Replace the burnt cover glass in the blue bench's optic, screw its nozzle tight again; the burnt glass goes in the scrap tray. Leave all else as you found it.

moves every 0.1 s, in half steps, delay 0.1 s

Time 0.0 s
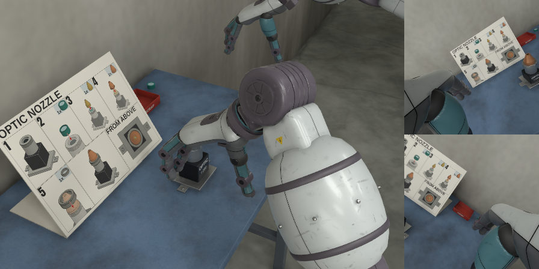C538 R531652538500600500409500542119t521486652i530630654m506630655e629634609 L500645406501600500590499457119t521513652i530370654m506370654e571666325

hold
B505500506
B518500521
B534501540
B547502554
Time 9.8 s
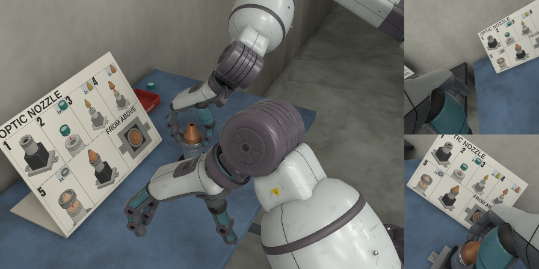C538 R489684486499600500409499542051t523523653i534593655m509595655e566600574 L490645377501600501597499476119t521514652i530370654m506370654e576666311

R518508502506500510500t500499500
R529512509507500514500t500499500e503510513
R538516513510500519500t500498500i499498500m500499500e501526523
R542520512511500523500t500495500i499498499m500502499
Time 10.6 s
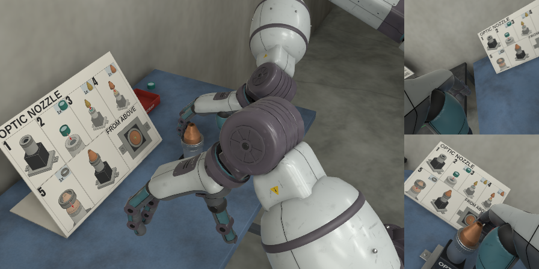C538 R496687486477597510413475542083t522511653i533618653m508610655e564603573 L490645377501600500597499476119t521514652i530370654m506370654e576666311

R488502448502498500500m501506500
R494500447t500495500i499491502
R505500446t500498500i500494501m502495500
R520498449i501500500m501491500e483494459
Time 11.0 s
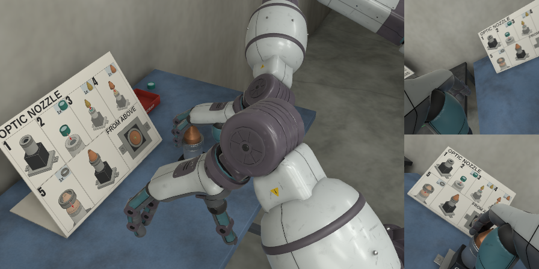C538 R494688476477597511412474541094t521503653i533610655m510624654e559604564 L490645377501600500597499476119t521514652i530370654m506370654e576666311

R537498457i501503500m500488500e488492464
R551498475m498486500e496488481
R558498497m497486500e504490499
R553498521m497491500e512490517
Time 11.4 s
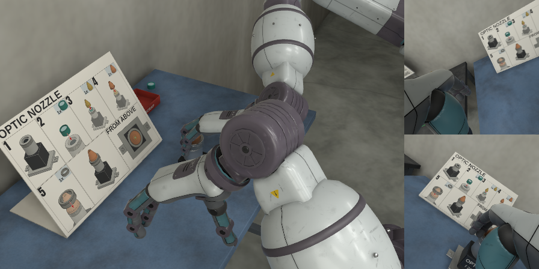C538 R502687469476597511412474539089t521503653i533613655m512611654e558601560 L490645376501600501597499476119t521514652i530370654m506370654e576666311

R543502537m497496500e516494528
R529504544m496501500
R520504544m496504500
R516504545m497507500
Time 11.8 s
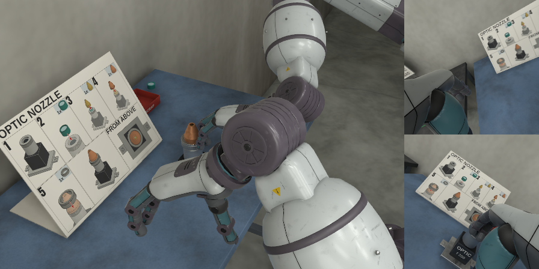C538 R508687476475596511412473540086t521503653i534612655m509606654e561600565 L490645377501600501597499476119t521514652i530370654m506370654e576666311

R513504550i499503499m499506500e526498547
R499504555i499506499m501504501e528498548
R483502554m502502501
R462502547i500511499
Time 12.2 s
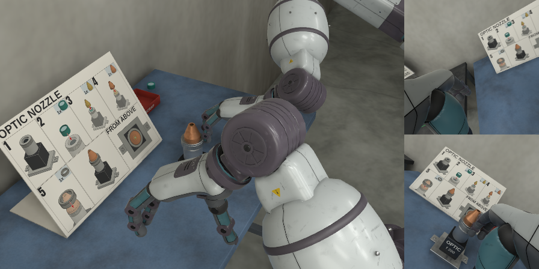C538 R511687485476596511412473540086t521503653i533604655m508613654e566600573 L490645377501600501597500476119t521514652i530370654m506370654e576666311

R446504530i501514499
R439502506i503515499e496508501
R442500484i503513499e486502480
R457498465e479500466
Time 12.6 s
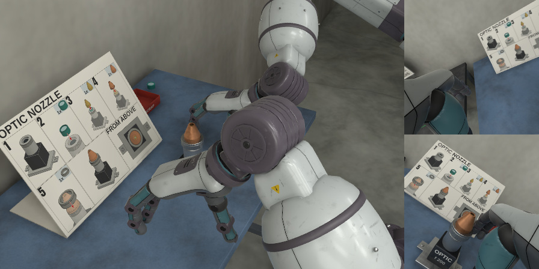C538 R501687491477597511413474542093t521503653i530619654m509614655e568602578 L490645378501600500597499476119t521514652i530370654m506370654e576666311

R471498456i504499500e476502461
R480498456i504495501e476502461
R482500457i503492501e477502460
R487500450i502492501m501494499e477500458
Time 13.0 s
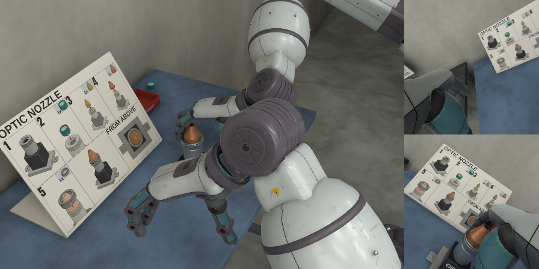C538 R494687482477597511413475542097t521503653i535619654m508620655e562603569 L490645377501600500597499476119t521514652i530370654m506370654e576666311

R499498444i499495500m502491499e478500456
R517498444i498497500m502488499e481498459
R535498455m500485499e486496464
R552498473m498485499e495490478
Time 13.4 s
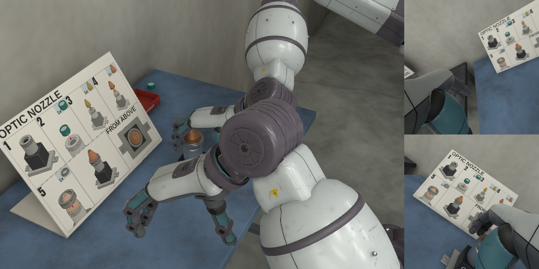C538 R495687472477597511412475540094t521503653i534614654m512620654e559603563 L490646376501600500597499476119t521514652i530370654m506370654e576666311

R557496493m497486500e503488497
R554498515e509492512
R544502531m497497501e514496528
R530504540m497502501e518496537
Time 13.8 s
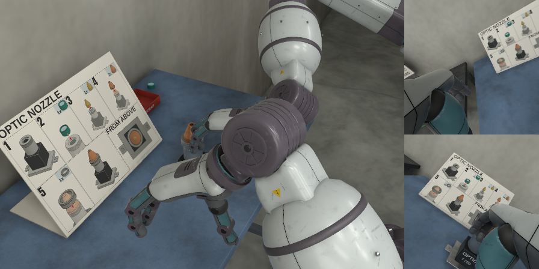C538 R506687472476596511412474540086t521503653i534613654m510604654e560601563 L490645377501600501597499476119t521514652i530370654m506370654e576666311

R520502544m497505501e520498538
R518502545m498507501e523498542
R515502549i499502500m499507500e524500545
R502504554i499505500m501505500e526502547
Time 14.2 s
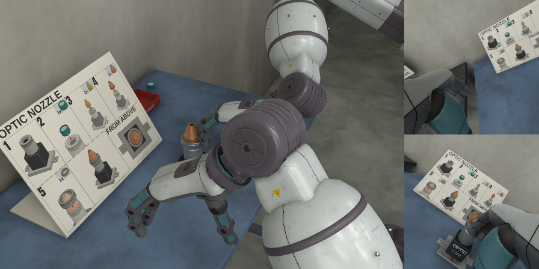C538 R510686479476596511412473540086t521503653i534609654m507609655e563600568 L490645376501600501597500476119t521514652i530370654m506370654e576666311

R487502554i499507500e526504547
R466504549e519508540
R450504536i500513499e510510525
R440504510i502514499m501500500e497508503
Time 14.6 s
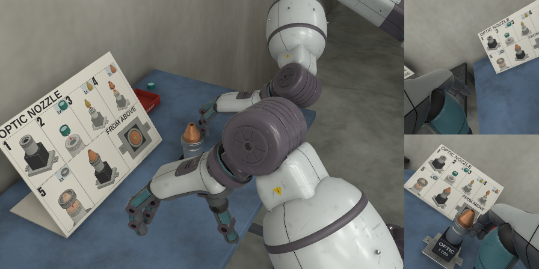C538 R508686489476596511413473541086t521503653i530606655m508613655e568601577 L490645377501600501597500476119t521514652i530370654m506370654e576666311

R439502488i503513499e485510484
R450500468i503507499e478504470
R467498457i503500500e476502463
R478498456i504496501e476502461
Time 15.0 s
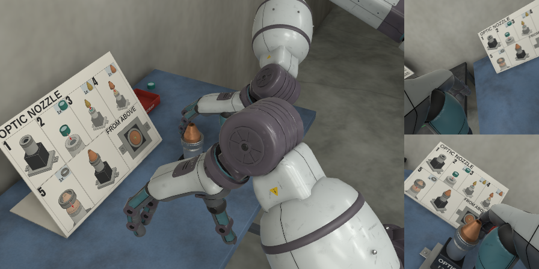C538 R497687486477597511413474541096t521503653i532624653m509614655e565602573 L490645377501600500597499476119t521514652i530370654m506370654e576666311

R482500457i504493501e478500462
R487500452i502492501
R492500449i500494501m501492500
R493500453i498497500m500489499
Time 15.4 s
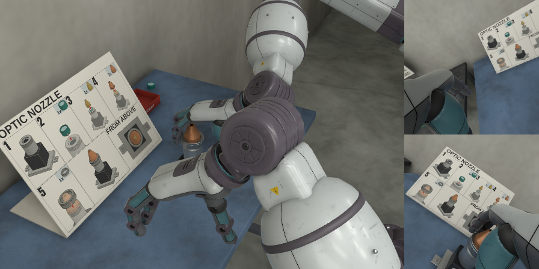C538 R493687477477597511412474541095t521503653i535615654m510621654e560603565 L490645377501600500597499476119t521514652i530370654m506370654e576666311

R489500467m499488500
R490500483m499490500
Rm499494500
Rm500501500
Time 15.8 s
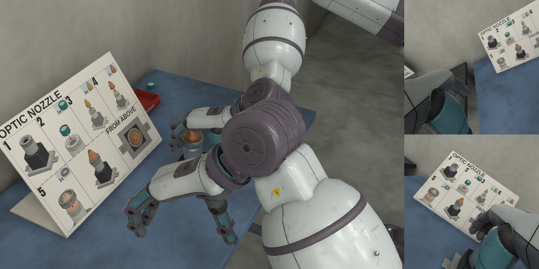C538 R491687473477597511412474541088t521503653i534614654m509609654e558604561 L490645377501600501597499476119t521514652i530370654m506370654e576666311

Rm500504500
Rm500505500
Rt500501500i500498500m500499500
R488498509496500493500t500505500i500494500m500495500e507498514
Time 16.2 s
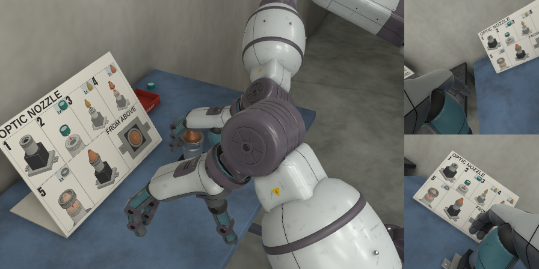C538 R491687473477597511412474541090t521503653i534613654m509612654e558604561 L490645377501600501597499476119t521514652i530370654m506370654e576666311

R471494526492500484500t500508500i500493500e512506529
R467488544489500477500t500506500i500493500m500495500e520508548
R477484554486500472500t500505500i500494500m500495500e525512559
R495482554488500474500t500504500m500495500e529508560
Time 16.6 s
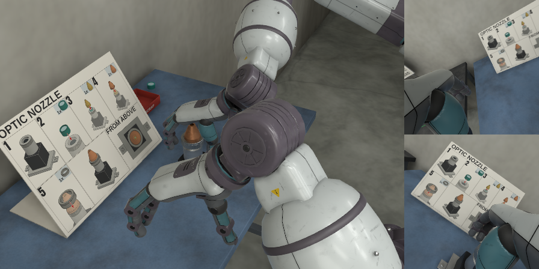C538 R487686478488599506410487542076t521510653i533605654m509606654e560605566 L490645377501600501597499476119t521514652i530370654m506370654e576666311

R510482545490500481500t500505500i500497500m500498500e529502552
R514486528494500490500t500499500i500499500
R507494512497500495500t500500501i500501500
Rt500501500i500500501m500499500
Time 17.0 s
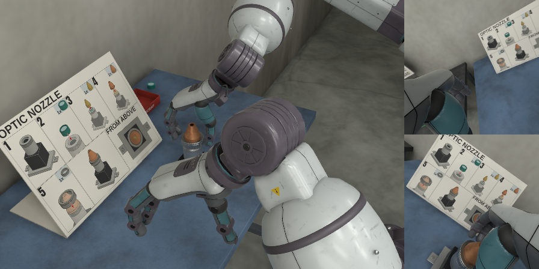C538 R489682486500600499409500542070t521512653i533602654m509603654e565605577 L490645377501600501597499476119t521514652i530370654m506370654e576666311

Rt500502500
R500500498
Rt500501500i500498500m500498500
R502500500500498500500t500505500i500495499m500495500
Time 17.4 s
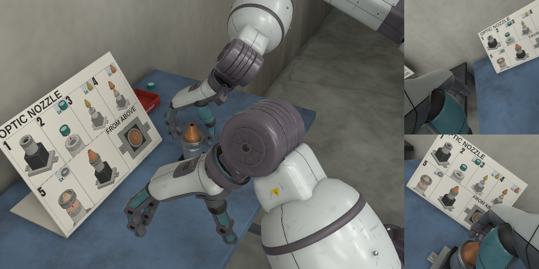C538 R489683486500600500409500542067t521514653i533602655m509602654e565605577 L490645377501600501597499476119t521514652i530370654m506370654e576666311

Rt500508500i500492500m500492500
R500500500t500510500i500490500m500490500
Rt500501500i500499500m500499500
Rt500507499i500497499m500497499
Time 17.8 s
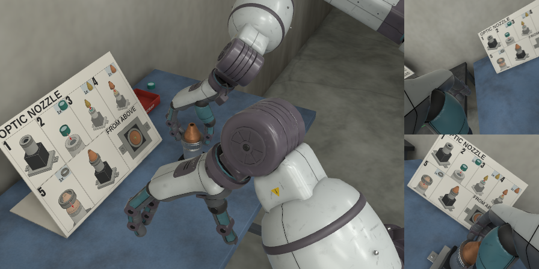C538 R489683486500600500409500541053t522521654i534594655m509594655e565606577 L490645377501600501597499476119t521514652i530370654m506370654e576666311

Rt501518497i499493499m500492498
Rt502527494i499487498m499487496
R500498500
R500494500502496500500t502527494i499484497m499484496
R500492500
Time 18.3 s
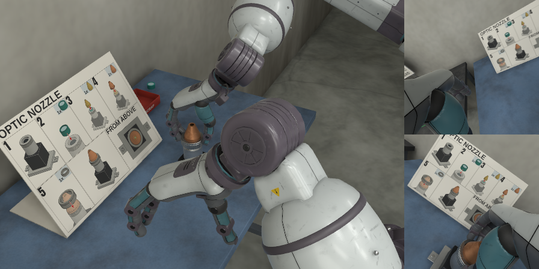C538 R489683486500600500409500541050t522524653i534593655m508594654e565606577 L490645377501600501597499476119t521514652i530370654m506370654e576666311

R500492500500496500500
Ri498486497m500486496
hold
hold
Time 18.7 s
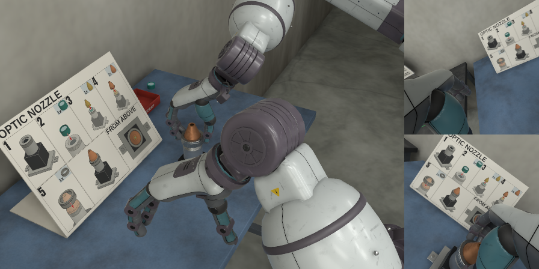C538 R489681486500600500408500539049t522523653i534592654m508593654e566605577 L490645377501600501597499476119t521514652i530370654m506370654e576666311

R500486500
R500472500
R502454500500496500500
R505446505500492500500e520474511
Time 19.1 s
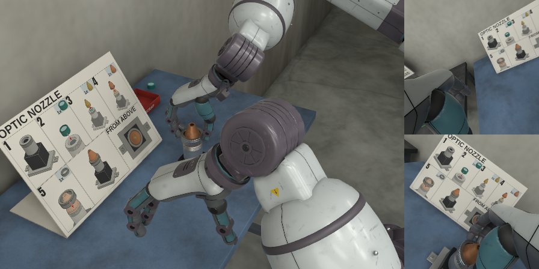C538 R489678486500600500408500539049t522523653i534592654m508593654e567604578 L490645377501600501597499476119t521514652i530370654m506370654e576666311

R516438520500486500500e536472531
R532440538500480500500e545498560
R551456561500476500500e558528592
R565474579498474500500
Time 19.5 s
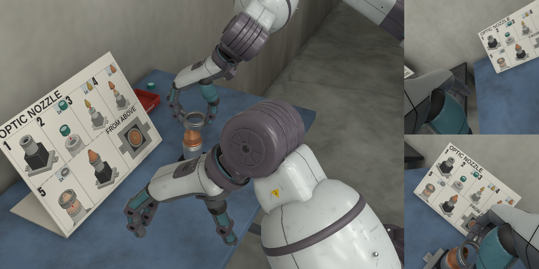C538 R493666491500600500404500528049t522523653i534592654m508593654e575603588 L490645376501600501597499476119t521514652i530370654m506370654e576666311

R571488589498472500500
R575496590500470498500
R576504588500470498500e606536599
R574516587500472498500e610540592
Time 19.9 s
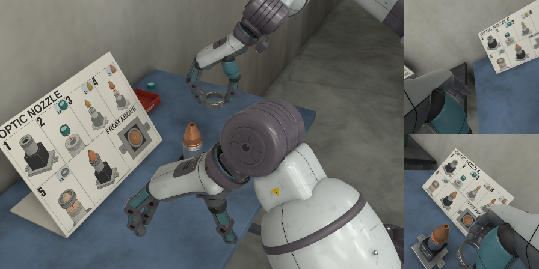C538 R506664506499600500401499512049t522523653i534592654m508593654e589608605 L490645377501600501597500476119t521514652i530370654m506370654e576666311

R567538580499472498500e606550583
R558562569499472498500e593562569
R542582549499474498500e570562552
R527590533500476498500e547560536
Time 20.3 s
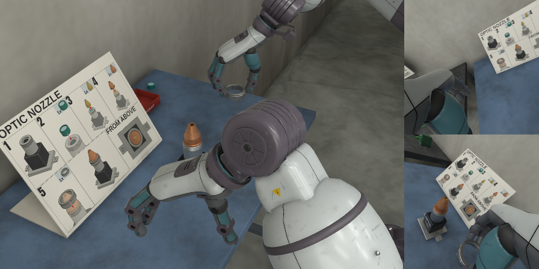C538 R520672523499600500401499490049t522523653i534592654m508593654e613621624 L490645377501600501597500476119t521514652i530370654m506370654e576666311

R515590516500476498500e527550523
R508586508500478498500e518546519
R503578505498482500500e510540511
R501574502498486500500e503538507
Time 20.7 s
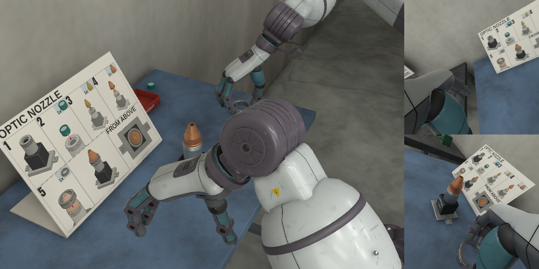C538 R523688526500600501403500476049t522523653i534592654m508593654e617628627 L490645377501600501597499476119t521514652i530370654m506370654e576666311

R500564500e500532502
R500558500500496500500e496526501
R502552500e494522499
R500544500e499518504
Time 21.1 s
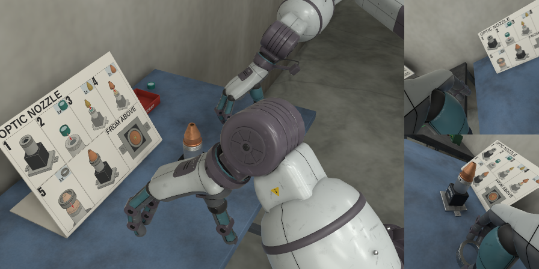C538 R523702527501600500405501469049t522523653i534592654m508593654e616635628 L490645377501600501597499476119t521514652i530370654m506370654e576666311

R500536498e499516504
R502530500e500514502
R500520500e500510502
R500516500e498508500
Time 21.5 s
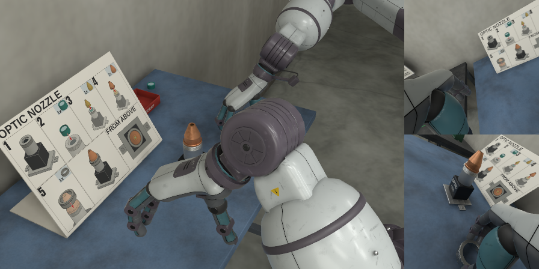C538 R523710527500600500405500469049t522523653i534592654m508593654e616638628 L490645377501600501597499476119t521514652i530370654m506370654e576666311

R500508500e497504497
R500502500
hold
hold
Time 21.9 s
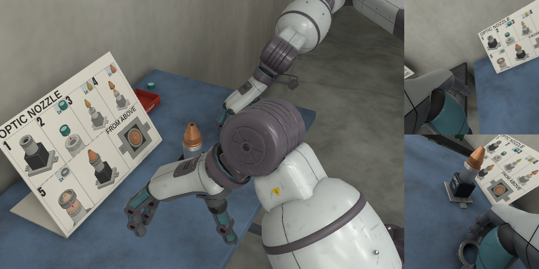C538 R523712527500600500405500469049t521523653i534592654m508593654e615639628 L490645377501600501597499476119t521514652i530370654m506370654e576666311

hold
Rt501514498i499493499m501493499
Rt500501500i500499500m500499500
Rt500499500i500501500m500501500
hold
Rt501500500i500501500m500501500
Ri500501500
Rt500496500i500505500m500505500
Rt500492500i500507500m500508500
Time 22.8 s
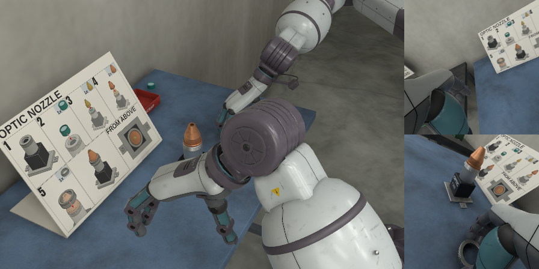C538 R523712527500600500405500469055t522520653i534595655m508596654e615639628 L490645377501600501597499476119t521514652i530370654m506370654e576666311

Rt500493500m500506500
Rt500497500i499502500m500502500
R500502500
R500504500t500501500
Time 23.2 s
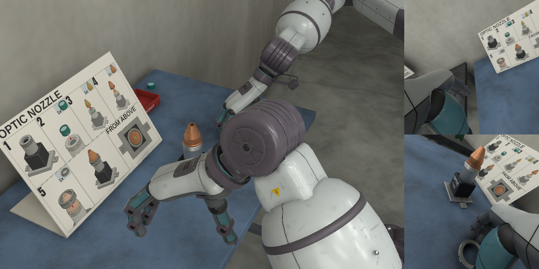C538 R523712527500600500405500469068t521514653i534601655m509602654e615639628 L490645377501600501597499476119t521514652i530370654m506370654e576666311

R500506500
R500508500
R500508500
R500500500
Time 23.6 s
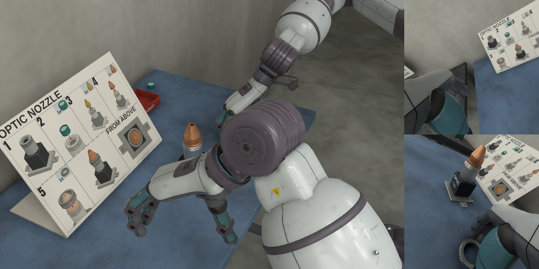C538 R523713527500600500405500469066t521515653i533601655m509602654e615640628 L490645377501600501597499476119t521514652i530370654m506370654e576666311

Rm501500500
hold
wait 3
R500488500t500501500i500499500
R500474500
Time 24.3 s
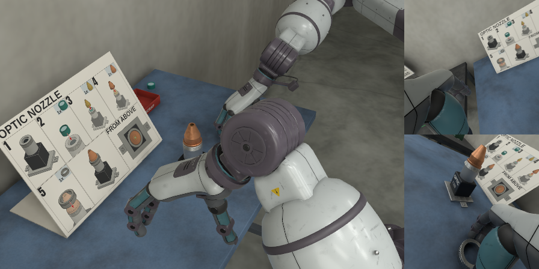C538 R523713527500600500405500469066t521515653i533601655m509602654e615640628 L490645377501600501597499476119t521514652i530370654m506370654e576666311

R500458500t500506500i500497500m500497500
R500448500t501514499i500494500m499493500
R500434500t500501500i500499500m500498500e506468499
R498422500e509462496
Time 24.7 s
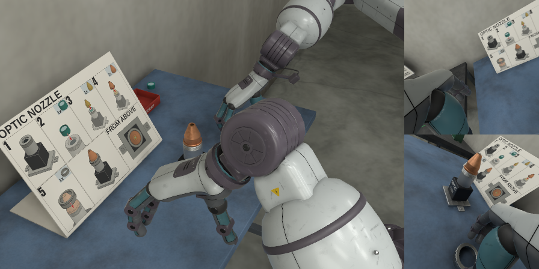C538 R523704527500600500405500469053t522524653i533596655m509597654e617636628 L490645377501600501597499476119t521514652i530370654m506370654e576666311

R499410498e507458497
R495402495e501454494
R487394487
R477396476
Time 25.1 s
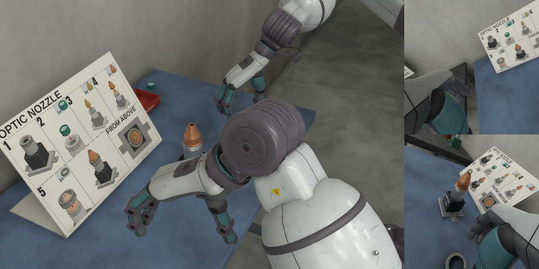C538 R523689526500600500405500469060t521518653i533598655m509599654e618629627 L490645377501600501597499476119t521514652i530370654m506370654e576666311

R465412459
R450428441e431450455
R437454428e416454445
R431474420e410462438
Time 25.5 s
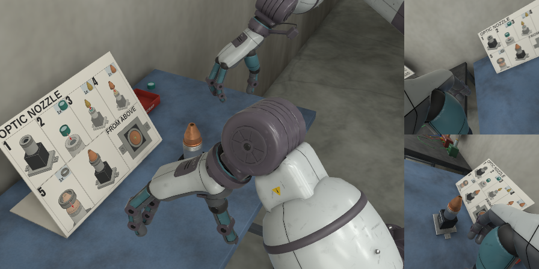C538 R515669517501600500405500469061t521518653i533598655m509599654e604618619 L490645377501600500597499476119t521514652i530370654m506370654e576666311

R429492417e408476435
R429500417e409486431
R431508418e417490433
R434516423e425496435
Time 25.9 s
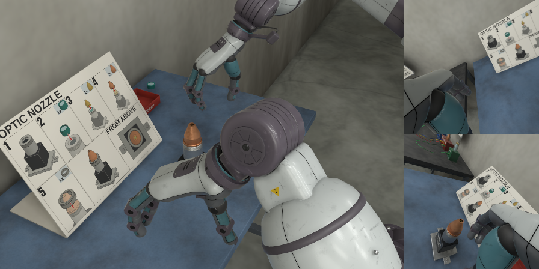C538 R503667502501600500405501469061t521518653i533598655m509599654e590614608 L490645377501600500597499476119t521514652i530370654m506370654e576666311

R442528433e436502442
R453540448
R471548468
R487552487
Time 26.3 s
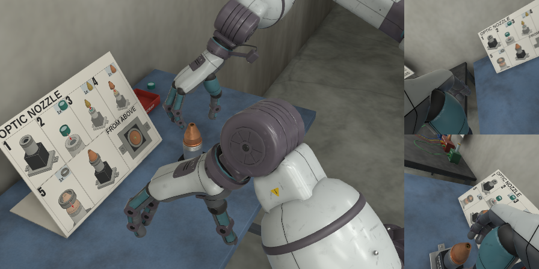C538 R490673487501600500405501469061t521518653i533598655m509599654e575615595 L490645377501600500597499476119t521514652i530370654m506370654e576666311

R497544497
R500534500
R500518500
hold
